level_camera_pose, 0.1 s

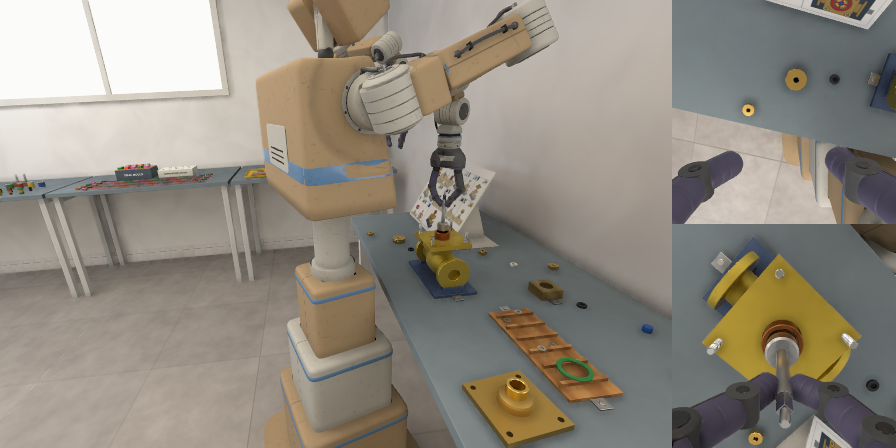R 283 271 894, -2 100 1, -73 -2 68, 3, tips 0 -10 145, 0 9 146. L 197 144 1198, 0 100 0, 38 0 -92, 50, tips 0 33 146, 0 -33 147. Base. Camera 504, -2 34 94, 100 5 0
R571568474498600501427498568003t500500500i500500500 L549536550500600500538500408050t500500500i500500500 B500500500

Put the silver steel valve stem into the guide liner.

R571570474499600502426498568000t500525486i500465477 L549536550500600500538500408049
